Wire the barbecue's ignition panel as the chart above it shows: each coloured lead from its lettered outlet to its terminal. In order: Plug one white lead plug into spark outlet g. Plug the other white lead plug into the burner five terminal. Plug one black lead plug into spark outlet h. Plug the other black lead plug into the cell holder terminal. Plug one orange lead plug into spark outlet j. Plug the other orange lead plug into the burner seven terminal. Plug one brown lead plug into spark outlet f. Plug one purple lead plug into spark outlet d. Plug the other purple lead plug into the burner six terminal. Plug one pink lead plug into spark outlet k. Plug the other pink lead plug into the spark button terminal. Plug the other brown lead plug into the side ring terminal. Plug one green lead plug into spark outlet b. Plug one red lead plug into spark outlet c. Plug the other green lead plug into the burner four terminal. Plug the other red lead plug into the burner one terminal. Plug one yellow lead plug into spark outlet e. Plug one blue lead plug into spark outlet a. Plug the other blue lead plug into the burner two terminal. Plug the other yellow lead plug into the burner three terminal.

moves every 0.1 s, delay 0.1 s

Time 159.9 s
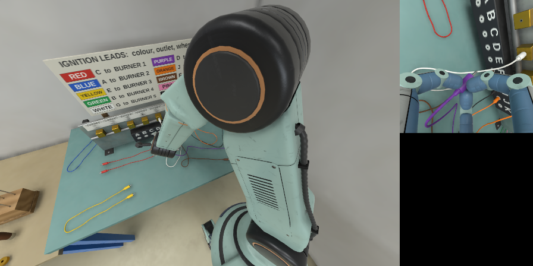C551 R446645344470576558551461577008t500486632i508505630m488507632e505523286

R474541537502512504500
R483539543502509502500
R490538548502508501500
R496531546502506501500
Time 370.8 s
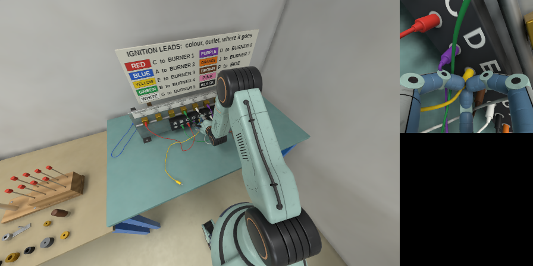C551 R501667402466542584573455552009t500486632i510506632m489506632e525555332

R502495494t500493501i506504501m493504500
R504490489t500492501i506504501m493505500
R506484482t500496501i505503501m494504501
R505476469499500500500t500501500i504502500
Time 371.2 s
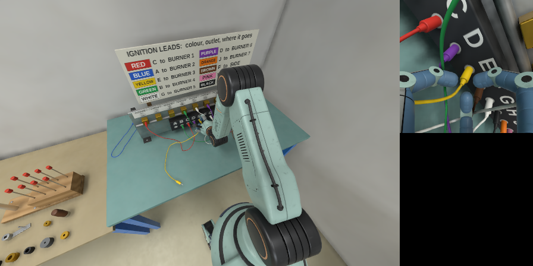C551 R502664398466542584573455552027t500477633i517510633m481511632e526550329

R499469458496499500500i502501500m500500501
R486467455493498501500i499500500m502498500
R473470457489498502500i498499500m503498500
R463475462487499504500
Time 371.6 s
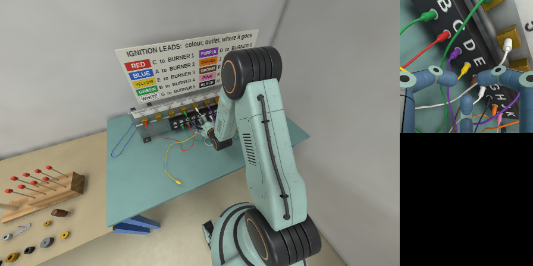C551 R499651381464548580572460556028t500479633i520511633m480512633e525533314

R456478465486499505500
R451482468486498505500
R448486471485498505500
R446489474484499505500
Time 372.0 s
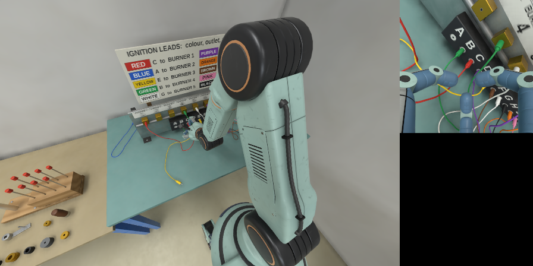C551 R479643366459560569573477564026t500479633i518511633m482511633e520522297

R445492477484500505500
R443495479483501505500
R442497481483501504500
R442499483482501504500
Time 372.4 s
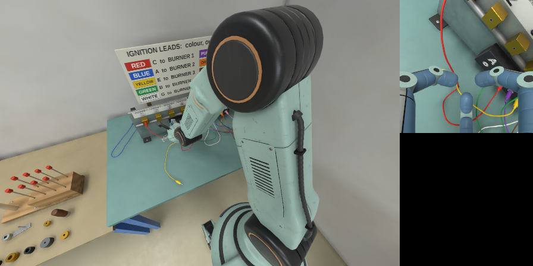C551 R455640356456572553575498566026t500479633i518511633m482511633e514521290

R441502484482502504500
R441505486481504503500
R440506488481504503500
R440508489482504502500
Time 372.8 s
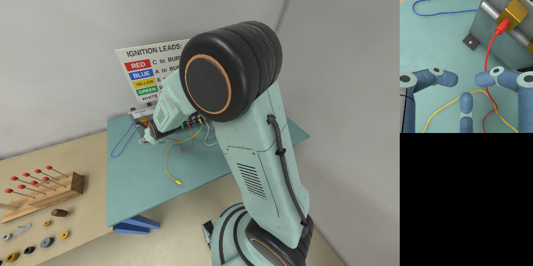C551 R430642349454582534578519560026t500479633i518511633m482511633e504527293

R439510490482505502500
R441514493482505502500
R443517496482505502500
R447519499484504502500
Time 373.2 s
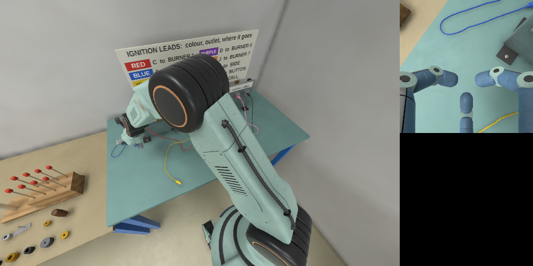C551 R405648345454588515582535546026t500479633i518511633m482511633e489541298

R451521501486504502500
R456523503488504503500
R460525506490503504500
R463529510493502505500
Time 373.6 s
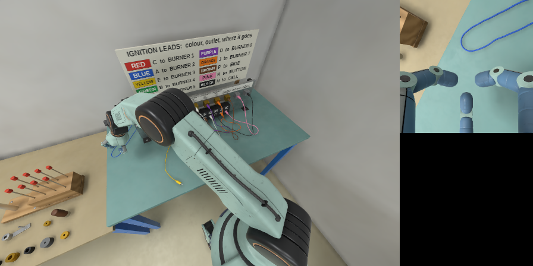C551 R384657344453588500583544533026t500479633i518511633m482511633e477562303

R467532513496501505500
R476530514499501505500
R485525514502502504500
R494515510
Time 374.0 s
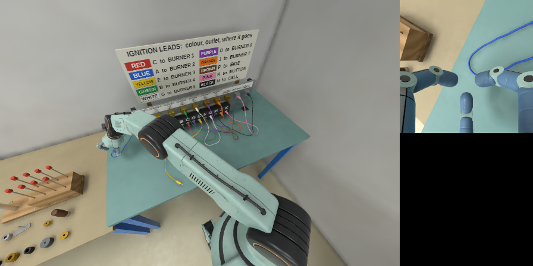C551 R372669348448585495581551529026t500479633i518511633m482511633e471584307

hold
R500501502
hold
hold
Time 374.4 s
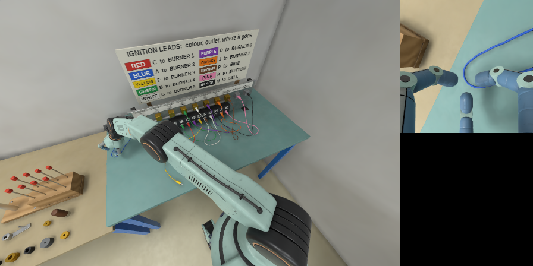C551 R371671350447585497581551529026t500479633i518511633m482511633e471585307

Rt500509503i497498502m503498502
Rt500523507i499501514m503498514
Rt500539504i500504521m501499520
Rt500543495i496502518m502498517
Rt500532490
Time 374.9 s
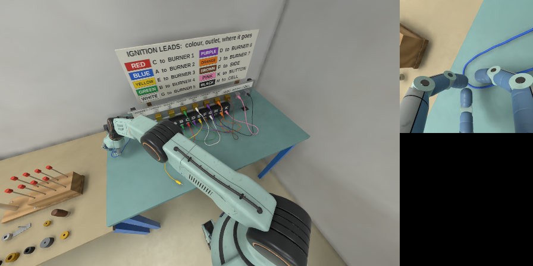C551 R371671350447585497581551529020t500509641i520514651m481511650e471585307

hold
Rt500504498m504497500
Rt500495504i496497496m504498497
Rt500487509i496496485m505497486
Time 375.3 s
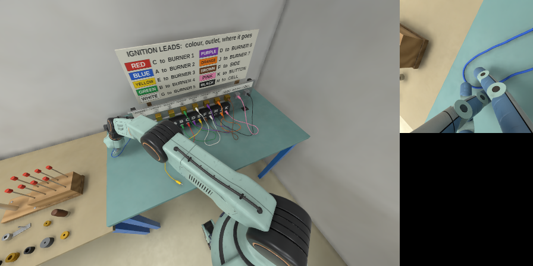C551 R371671350447585497581551529028t500531632i514512655m485508655e471585307

Rt500477513i500496467m503499468
Rt500474511i505499459m495504460
Rt500478509i508503471m491506469
Rt500483507i504504481
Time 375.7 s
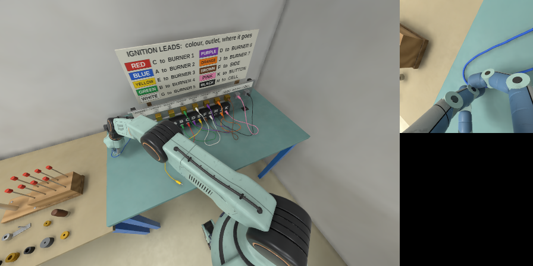C551 R371671350447585497581551529013t500514641i514506621m486505622e471585307

Rt500493502i504503496m497503496
Ri502501497m499501498
R500502501
R500510503499500500500
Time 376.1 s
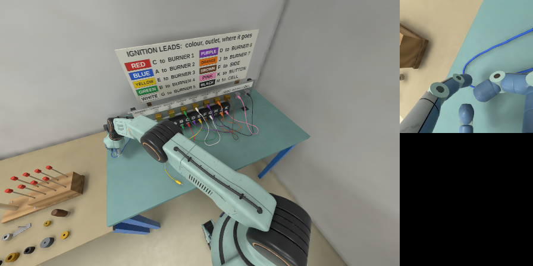C551 R371671351447585497581551529009t500500647i517509610m484509610e471586307

R500519505498500499500
R500519504
R499513502
R499508501
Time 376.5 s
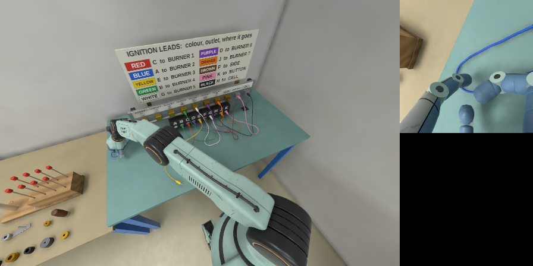C551 R371678352448585496581551528009t500500647i517509609m484509609e470595308

R500507500
hold
hold
hold
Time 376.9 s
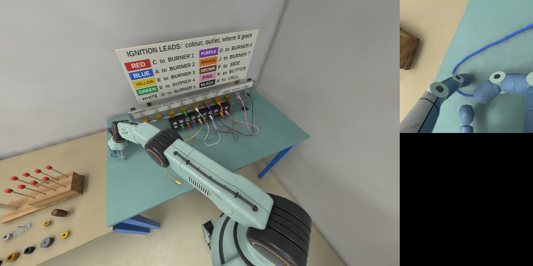C551 R370680352448585496581551528009t500500647i517509608m484509609e470596308

hold
R500502501
R500504501
R500505500
R501505499
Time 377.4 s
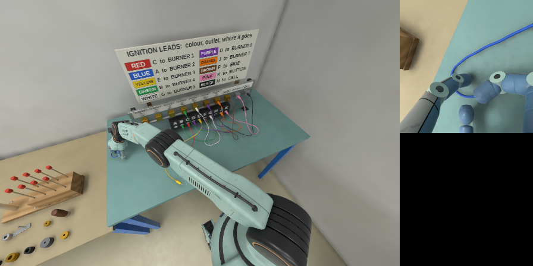C551 R370681352448585496581551528009t500500647i517509608m484509609e470597308

R502505495497501500500
R504505489494502499500
R508505481491502498500
R511504475489503497500t500502499
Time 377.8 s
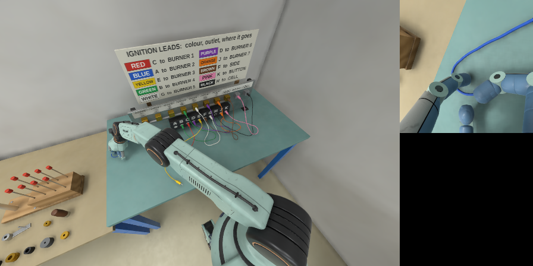C551 R371681349447585493582553524010t500498647i517509609m484509609e470593308

R512503473488503497500
R513502474488503496500
R513501475489502496500t500503499
R514500475490500496500
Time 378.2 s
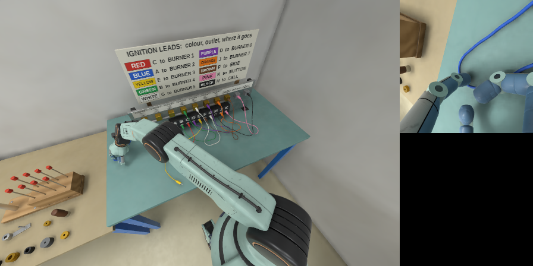C551 R377681339450585481585552511010t500499647i517509609m484509609e471585308

R514500475491499496500t500503499
R514499476492497496500
R513498476494494496500t500502499
R512498477496492497500
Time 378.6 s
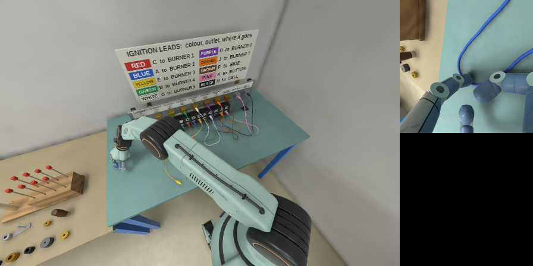C551 R383681328455584470587549507010t500501646i517509609m484509609e472579307

R512499477497490498500t500499500
R513501476498489499500
R513503474499488499500
R513504474499487499500
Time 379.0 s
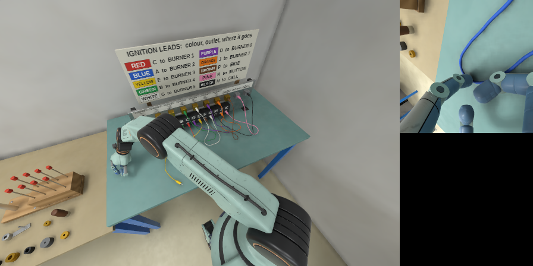C551 R389680317462584461586547518009t500501646i517509609m484509609e472575304

R512505474499486499500t500499500
R511502474499485499500
R510499474500485499500
R509498475500485499500t500500501
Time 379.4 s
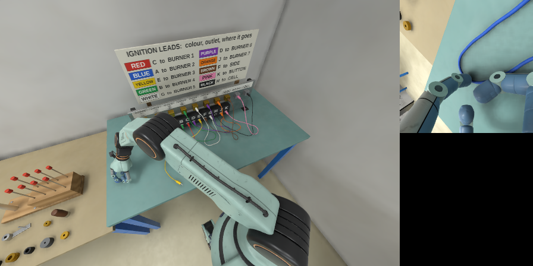C551 R394680306471584454581547536009t500500646i517509609m484509609e471573301

R509497476500485500500
R509498476499486500500
R509499475499486500500
R510502474500486500500
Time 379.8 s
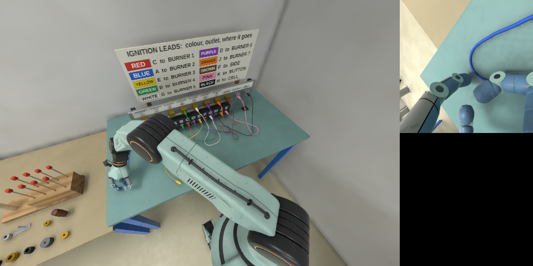C551 R398680295482584448571547552009t500500647i517509609m484509609e469571298

R511504474500486500500
R511504473500485500500
R511504474500485499500
R511504474500486499500
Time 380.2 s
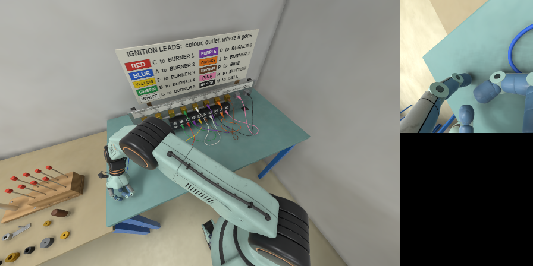C551 R403680284493584446558547566009t500500647i517509609m484509609e467569293

R508502479499489500500
R505501484499492500500t500499500
R502501492500495499500
hold
